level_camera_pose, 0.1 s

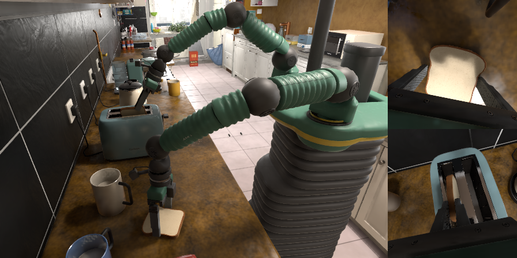R -257 404 996, -52 85 -11, -22 -1 98, 14. L -115 624 564, -2 100 -9, 20 10 97, 110. Base. Camera 646, -1 46 89, 100 2 0
R436601499448585489478499598014 L471656391498600491520510597110 B500500500

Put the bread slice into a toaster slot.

R436601499448585489478499598022 L471657391499600498519502598110
